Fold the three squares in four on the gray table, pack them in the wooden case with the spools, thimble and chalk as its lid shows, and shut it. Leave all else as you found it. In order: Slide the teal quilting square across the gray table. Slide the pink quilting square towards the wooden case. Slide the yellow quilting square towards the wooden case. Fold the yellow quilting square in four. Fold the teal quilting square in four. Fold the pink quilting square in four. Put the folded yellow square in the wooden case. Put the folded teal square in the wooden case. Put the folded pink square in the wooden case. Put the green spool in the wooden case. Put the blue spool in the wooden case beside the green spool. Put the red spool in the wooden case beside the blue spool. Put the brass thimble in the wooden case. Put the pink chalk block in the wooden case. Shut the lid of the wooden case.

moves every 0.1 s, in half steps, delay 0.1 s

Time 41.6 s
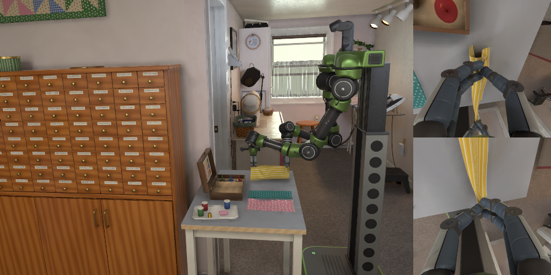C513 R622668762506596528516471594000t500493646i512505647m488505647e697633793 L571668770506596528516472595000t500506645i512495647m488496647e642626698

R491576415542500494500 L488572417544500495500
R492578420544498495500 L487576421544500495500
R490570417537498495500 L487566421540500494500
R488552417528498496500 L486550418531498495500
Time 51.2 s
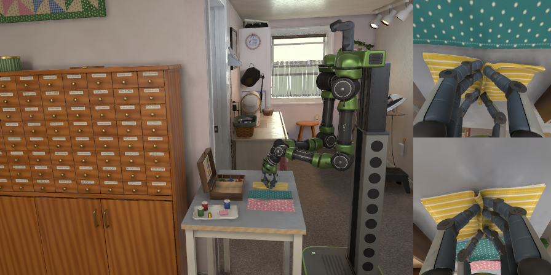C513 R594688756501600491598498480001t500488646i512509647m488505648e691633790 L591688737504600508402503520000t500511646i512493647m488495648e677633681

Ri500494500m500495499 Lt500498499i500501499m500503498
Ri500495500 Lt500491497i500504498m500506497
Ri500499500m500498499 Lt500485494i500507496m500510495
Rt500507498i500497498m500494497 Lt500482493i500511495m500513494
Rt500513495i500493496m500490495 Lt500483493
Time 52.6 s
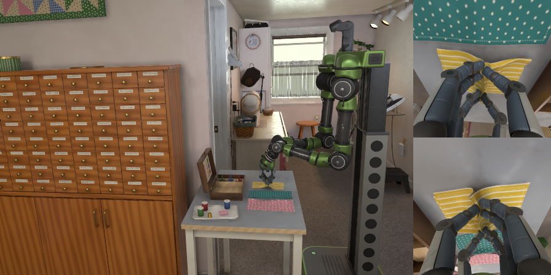C513 R589679757501600491598497480000t500488645i512503645m488502647e686633788 L585679739505600508402503520000t500508645i512496646m488496647e671633685

R423410518 L422410515
R421410517 L422410515
R426414517 L426414515
R444434512 L445434510
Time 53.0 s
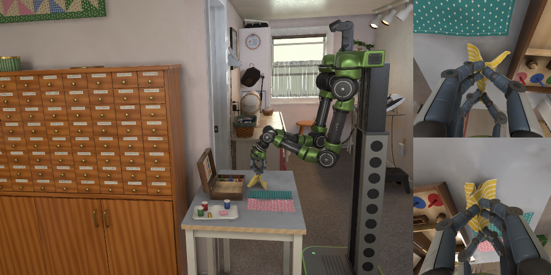C513 R575663760501600491598497480000t500488645i512503645m488503647e672631785 L571664741505600508402504520000t500508645i512496646m488496647e658631692

R469458507 L469458507499500502500
R509490499502500507500 L509490499501500509500
R547514492503500516500 L545514491503500518500
R580536485506500527500 L579536483504500526500
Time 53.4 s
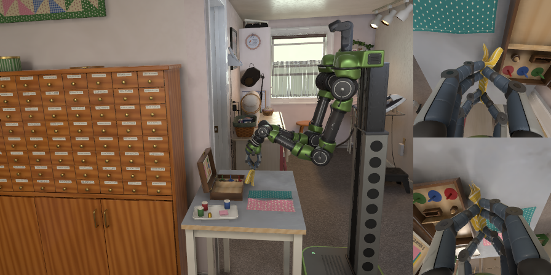C513 R573660760498600492598500480000t500488645i512503645m488503647e671631784 L569660742501600508402500520000t500508645i512496646m488496647e658631692

R596546482507500531500 L596546480507500531500
R598552480506500533500 L599554479506500533500
R594556481506500535500 L594558481508500536500
R587562483508500536500 L585562483508500536500
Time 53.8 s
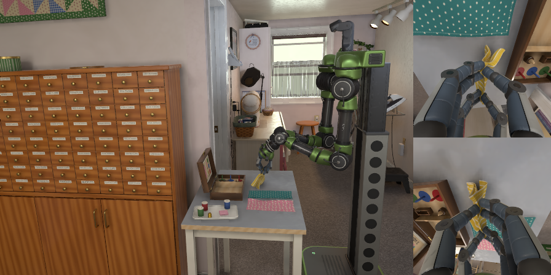C513 R589668757479598496596520480000t500488645i512503645m488503647e694633792 L585668738482598512404480520000t500508645i512496646m488496647e681633678

R580566485508500536500 L579566483508500536500
R576570486508500536500 L576568484508500536500
R576570486508500536500 L576568484508500536500
R576560486506500533500 L578560485506502533500
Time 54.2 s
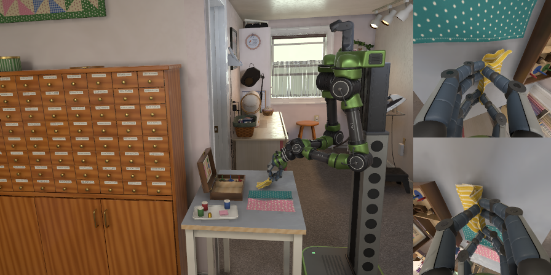C513 R602679754458591501589541481000t500489645i512503645m488503647e709631803 L598679736461591516411459518000t500508645i512496646m488496647e695629662

R571546487506500529500 L574546485506502529500
R551526491502500520500 L551528491505502518500
L525514495503500509500
hold
